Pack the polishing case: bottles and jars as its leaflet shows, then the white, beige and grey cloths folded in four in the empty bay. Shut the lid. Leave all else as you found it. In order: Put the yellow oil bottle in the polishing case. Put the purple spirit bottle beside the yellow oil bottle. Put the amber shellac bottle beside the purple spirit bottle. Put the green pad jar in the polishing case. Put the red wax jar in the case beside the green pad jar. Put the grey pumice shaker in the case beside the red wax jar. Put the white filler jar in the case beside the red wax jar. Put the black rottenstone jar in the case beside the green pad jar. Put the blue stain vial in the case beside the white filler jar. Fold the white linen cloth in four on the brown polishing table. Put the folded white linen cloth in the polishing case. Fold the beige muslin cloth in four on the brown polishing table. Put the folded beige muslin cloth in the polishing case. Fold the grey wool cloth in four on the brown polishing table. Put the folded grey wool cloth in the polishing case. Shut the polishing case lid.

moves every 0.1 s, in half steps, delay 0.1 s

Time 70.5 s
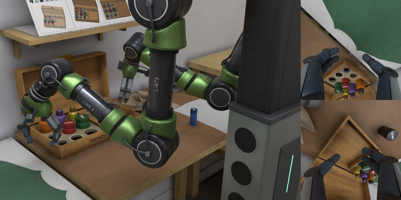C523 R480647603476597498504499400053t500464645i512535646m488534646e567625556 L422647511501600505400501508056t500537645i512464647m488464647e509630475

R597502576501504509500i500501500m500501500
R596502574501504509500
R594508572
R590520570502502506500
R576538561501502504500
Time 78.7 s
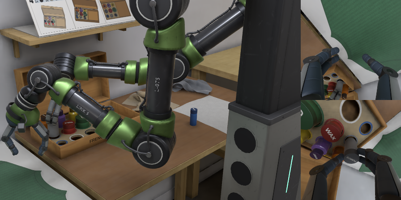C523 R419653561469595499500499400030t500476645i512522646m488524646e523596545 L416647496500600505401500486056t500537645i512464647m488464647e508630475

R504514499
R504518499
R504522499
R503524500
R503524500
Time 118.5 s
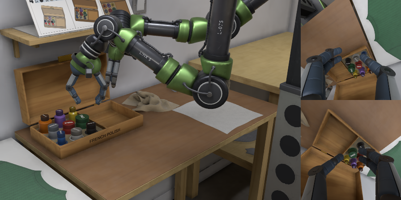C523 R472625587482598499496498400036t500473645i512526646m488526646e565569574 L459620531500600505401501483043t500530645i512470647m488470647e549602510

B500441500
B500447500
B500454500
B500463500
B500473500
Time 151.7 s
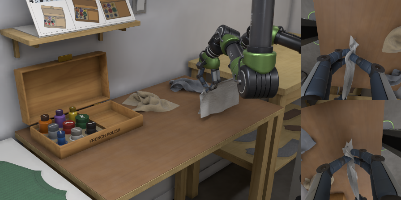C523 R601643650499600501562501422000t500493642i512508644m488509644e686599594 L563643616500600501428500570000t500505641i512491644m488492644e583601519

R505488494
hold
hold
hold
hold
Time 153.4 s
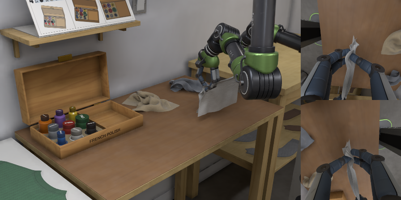C523 R599641646500600500562500421000t500493642i512508644m488509644e687599596 L560641612500600501428500569000t500505641i512491644m488492644e584600516

R463506452 L460506455
R462504453 L460504455500498500500
R463506455 L462506456500496500500
R462510459 L460510460
R462516467500500500500 L459516467
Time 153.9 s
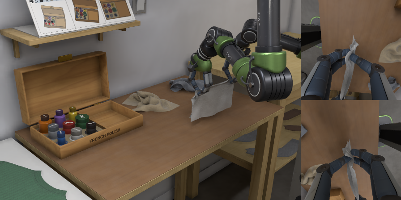C523 R591643636500600500562500421000t500493642i512508644m488509644e684600601 L552643603500600500426500567000t500505641i512491644m488492644e589599510

R463526487 L463524487
R466534507 L466532507
R470540524 L470538524
R474542531 L471540531
R474542533 L471540531
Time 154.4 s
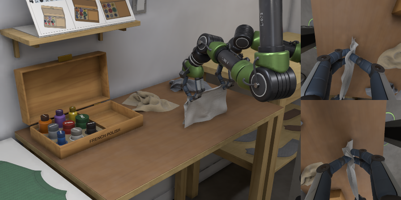C523 R583649636500600500562500421000t500493642i512508644m488509644e678601603 L544649603500600500426500567000t500505641i512491644m488492644e592599511

R474542533 L473540529
R473542532 L474540531
R474542531 L474540531
R476542532 L474540531
R474540533 L474540531
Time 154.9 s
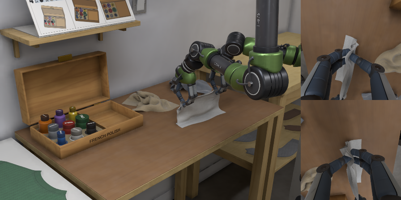C523 R577657643500600500562500421000t500493642i512508644m488509644e672602604 L538657609500600500426500567000t500505641i512491644m488492644e589601519

R474540533 L474540531
R474540533 L474540531
R474540533 L473540532
R474540533 L473540532
R474540533 L473538532
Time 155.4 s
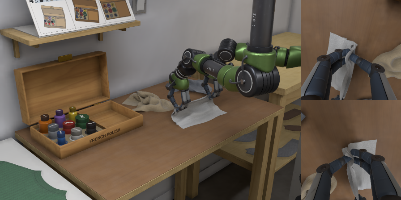C523 R571666650500600500562500421000t500493642i512508644m488509644e664602606 L533666616500600500426500567000t500505641i512491644m488492644e586602527

R476540532 L474538531
R477536530 L477536528
R481532526 L481530523
R486520517 L486518515
R495510509
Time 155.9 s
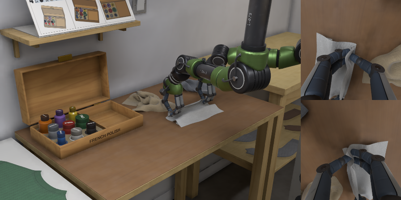C523 R566674656500600500562500421000t500493642i512508644m488509644e656602610 L527674622500600500426500567000t500505641i512491644m488492644e581602535

hold
hold
R503500500 L501500499
hold
hold
R508486494 L507488493
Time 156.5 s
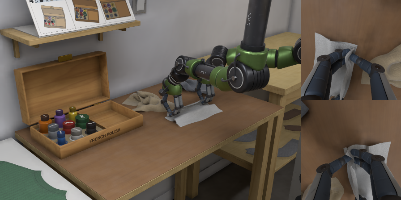C523 R566675656500600500562500421000t500493642i512508644m488509644e655601610 L527674623500600500426500567000t500505641i512491644m488492644e581602537

R514472488 L512472487
R519458480 L516458480
R522452477 L520452475
R523450475 L522450474
R523448475 L522448474
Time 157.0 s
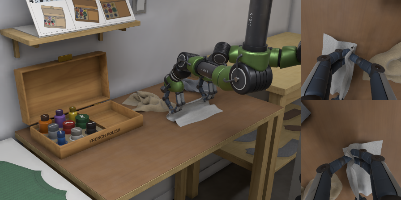C523 R568669654500600500562500421000t500493642i512508644m488509644e659602609 L529669620500600500426500567000t500505641i512491644m488492644e583602533

R523448475 L520448475
R523448475 L522448477
R525450474 L523448475
R527452471 L524450471
R530456468 L527454468
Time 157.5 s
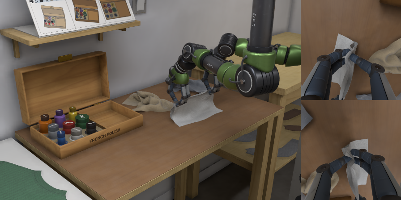C523 R572659649500600500562501421000t500493642i512508644m488509644e665602606 L533659616500600500426500567000t500505641i512491644m488492644e586602527

R533460465 L530460465
R533466462 L534466461
R535470459 L535468459
R537472458 L535472456
R537474458 L535472456
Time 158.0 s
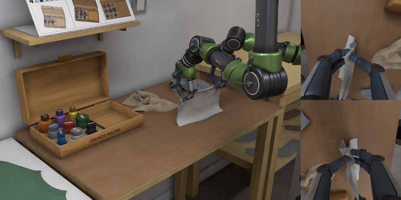C523 R578651642500600500562501421000t500493642i512508644m488509644e672602604 L539651609500600500426500567000t500505641i512491644m488492644e589601519

R537476458 L535476456
R538480456 L538478456
R540486455 L538484453
R541490453 L539490452
R541496453 L539496452
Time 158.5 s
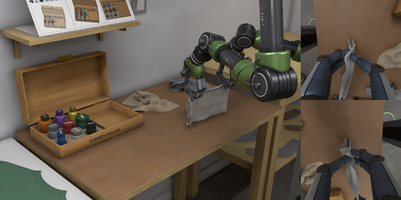C523 R586646633500600500562501421000t500493642i512508644m488509644e681601603 L547646600500600500426500567000t500505641i512491644m488492644e593598509

R540502455 L538502456
R530518468 L527516468
R515532484 L514530483
R499542504 L497540503
R485544519 L485544516
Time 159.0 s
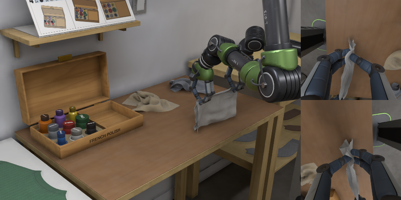C523 R592648626500600500562501421000t500493642i512508644m488509644e689600604 L553648592500600500426500567000t500505641i512491644m488492644e594594499

R478544529 L477544528
R476544532 L474542531
R474542533 L473540532
R474540533 L473538532
R470536535 L470536535
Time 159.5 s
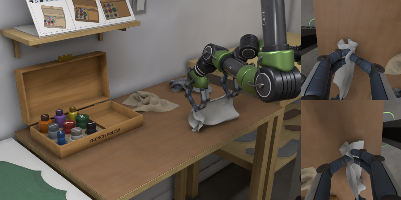C523 R588657631500600500562500421000t500493642i512508644m488509644e684601603 L549657597500600500426500567000t500505641i512491644m488492644e593597505

R472534536 L469534536
R469532539 L467534535
R469534539 L467532538
R469532539 L467532538
R470532538 L467532538
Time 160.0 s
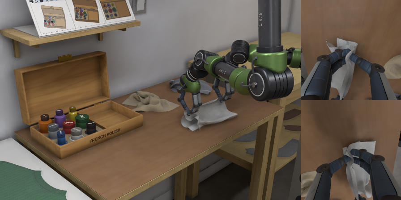C523 R582664638500600500562500421000t500493642i512508644m488509644e676602603 L543664605500600500426500567000t500505641i512491644m488492644e591600515

R470530538 L467530538
R469530539 L466528537
R467526541 L466524539
R466520542 L465520541
R465514544 L463514542
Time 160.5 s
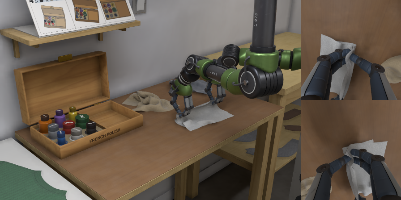C523 R575671646500600500562500421000t500493642i512508644m488509644e667602606 L536671613500600500426500567000t500505641i512491644m488492644e587602525

R465512544 L463510542
R466510542 L465508541
R470508538 L470508535
R481504526 L478504523
hold
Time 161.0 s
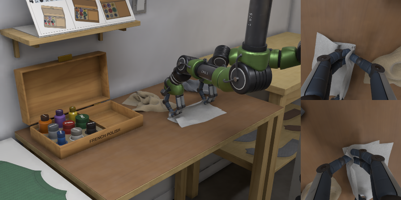C523 R567674655500600500562500421000t500493642i512508644m488509644e657602610 L528674622500600500426500567000t500505641i512491644m488492644e582602535

hold
hold
hold
R501486501 L500484500
R500472503 L499470501
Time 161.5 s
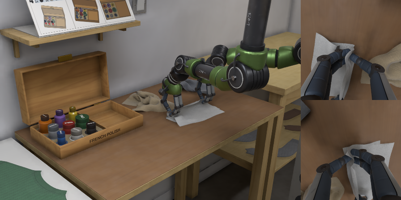C523 R566674657500600500562500421000t500493642i512508644m488509644e655602610 L527674623500600500426500567000t500505641i512491644m488492644e581602537

R500458503 L497458503
R499452501 L497452503
R499450501 L497448503500498500500
R497448503 L497446503
R499448504 L497446503
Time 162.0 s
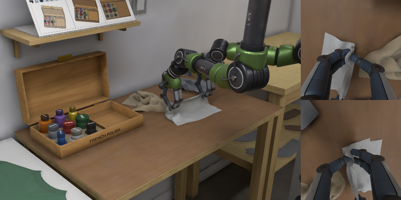C523 R565666657500600500562500421000t500493642i512508644m488509644e656602610 L526666624500600500426500567000t500505641i512491644m488492644e581602537

R497448506 L496446504
R496450507 L493448507
R492450509 L492450509
R491452513 L489450512
R489452515 L488450513
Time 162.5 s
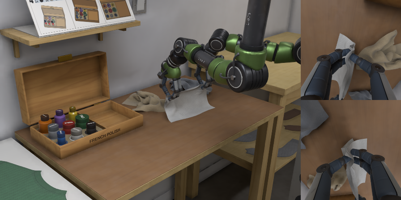C523 R564656659500600500562500421000t500493642i512508644m488509644e655601611 L525656625500600500425500566000t500505641i512491644m488492644e580602538

R488452516 L486452515
R488454516 L486454517
R485466519 L485464519
R485480519 L484478520
R495502509 L493502507
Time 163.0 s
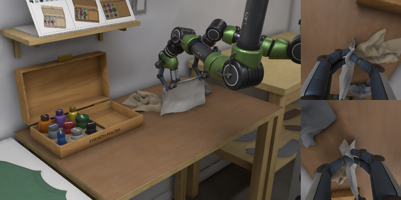C523 R561647662500600500562500421000t500493642i512508644m488509644e651601613 L522647629500600500425500566000t500505641i512491644m488492644e578602542

R507520493 L505522491
R518532481 L516532480
R523536475 L522536474
R525538474 L523536472
R525538474 L523536472
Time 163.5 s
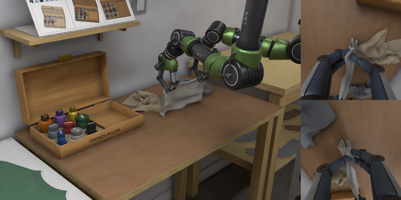C523 R562650661500600500562500421000t500493642i512508644m488509644e652601612 L523650628500600500425500566000t500505641i512491644m488492644e578602541

R525540474 L523538472
R523538472 L523538472
R524538471 L523536472
R526536469 L524534471
R529534469 L526534469
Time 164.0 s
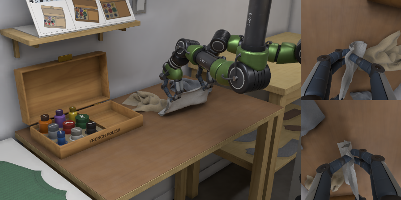C523 R566658656500600500562500421000t500493642i512508644m488509644e657602609 L527658623500600500425500566000t500505641i512491644m488492644e582602535

R529532469 L527532468
R529532469 L527532468
R526532469 L526532469
R526532469 L526532469
R527532468 L526532469
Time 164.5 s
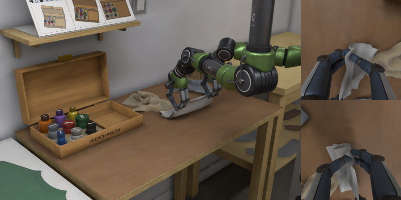C523 R571665650500600500562500421000t500493642i512508644m488509644e663602607 L533665616500600500425500566000t500505641i512491644m488492644e585602528

R529532469 L527530468
R530530468 L527528468
R531526466 L530524465
R531522464 L528522464
R530518465 L529518466
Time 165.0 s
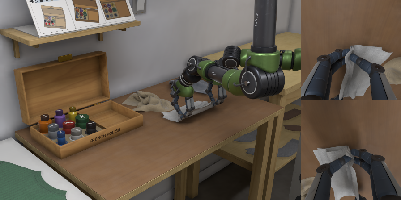C523 R577672644500600500562500421000t500493642i512508644m488509644e669602605 L538672610500600500425500566000t500505641i512491644m488492644e588601522

R527514468 L526512469
R520510478 L518508478
hold
hold
hold
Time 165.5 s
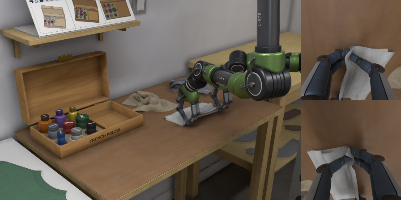C523 R581675638500600500562500421000t500493642i512508644m488509644e675602604 L543674605500600500425500566000t500505641i512491644m488492644e590600516

hold
R504498496t500516492i500487495m500485494 L504498496t500485492i500514494m500514494
R507498493t500514493i500489496m500487495 L507498493t500488494i500512495m500512495
R508496491t500509496i500493497m500491497 L508496491t500493497i500508497m500508497
R510496493t500498501i500503501m500501500 L508496491t500504501i500499500m500499500
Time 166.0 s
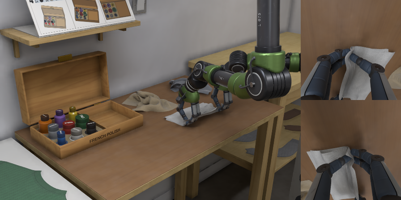C523 R582675638500600500562500421000t500493642i512507644m488509645e675602604 L543675604500600500425500566000t500506642i512491645m488492645e590600516

R508496491t500488503i500511502m500510502 L508496491t500514504i500490502m500490502
R508498491m500509502 L507496490t500512504i500492502m500491502
R507498490t500485503i500514502m500513502 L508498491t500516503i500487502m500486502
R508496491t500494501i500505500m500505500 L508498491t500505501i500495501m500495501
R508496491t500491500i500509500m500509500 L508498491t500509500i500490500m500491500
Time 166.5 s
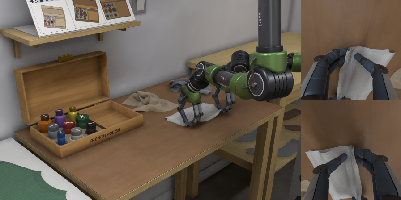C523 R583674636500600500562500421020t500481645i512518646m488518647e677602603 L544674602500600500425500566020t500519646i512483647m488482647e591599514

R508496491t500497500i500503500m500504500 L508496491t500502500i500497500m500497500
R508498491t500494500i500506500m500506500 L508496491t500506500i500494500m500494500
R510496490m500504500 L510496490i500496500
R511488485 L512488484
R516476482 L515476481
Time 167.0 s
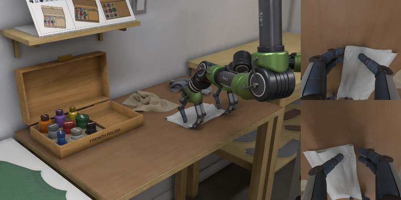C523 R585674634500600500562500421037t500472645i512526646m488527647e679601603 L546674601500600500425500566037t500528646i512474647m488474647e592599512

R519458485500504500500 L513458480500492500500
R525444493499510499500 L506444481500484500500
R523432511499518499500 L495432487500474500500
R524430528499524499500 L483430495500466500500
R531440546500528500500 L473442499499462501500
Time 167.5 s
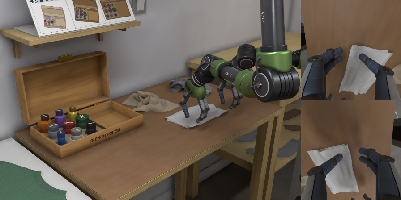C523 R589665633500600500558500418040t500471646i512528646m488528647e683601603 L548665597500600500420500561039t500529646i512472647m488473647e593598507

R542454558501532499500 L469458501499460501500
R550470566501534499500 L470474500499460501500
R555480570501534499500 L472484498500460500500
R559486572500534500500 L472490498500460500500
R559488572500534500500 L472494498500460500500
